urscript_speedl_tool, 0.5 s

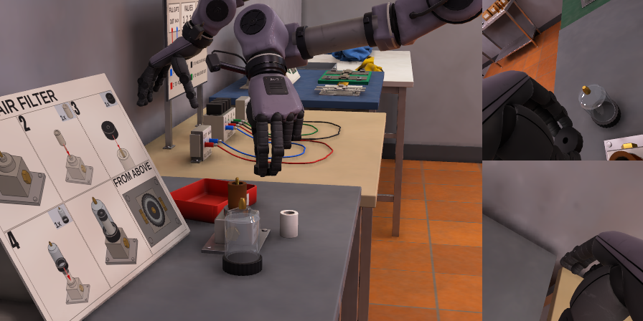R -150 237 1565, 0 100 0, -94 0 34, 96, tips 15 -12 123, 26 105 124, 5 106 125, -16 106 122, -40 102 103. L 36 271 1147, 0 100 1, -18 -1 98, 26, tips 15 -26 124, 22 -67 126, 5 -66 125, -12 -43 56, -28 -40 51. Base. Camera 410, 0 23 97, 100 0 0

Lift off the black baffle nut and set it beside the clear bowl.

speedl(in_tool([0.000, 0.000, 0.000, 0.00, 0.00, 0.00]), a=5) # right
rq_move(0) # right
set_thumb([0.000, 0.000, 0.000]) # right
set_index([0.000, 0.000, 0.000]) # right
set_middle([0.000, 0.000, 0.000]) # right
set_ring([0.000, 0.000, 0.000]) # right
set_little([0.000, 0.000, 0.000]) # right
speedl(in_tool([-0.057, -0.051, 0.169, 0.01, 0.00, 1.54]), a=5) # left
rq_move(227) # left
set_thumb([0.000, 0.000, 0.000]) # left
set_index([0.000, 0.000, 0.000]) # left
set_middle([0.000, 0.000, 0.000]) # left
set_ring([0.000, 0.000, 0.000]) # left
set_little([0.000, 0.000, 0.000]) # left
set_base([0.000, 0.000, 0.000])
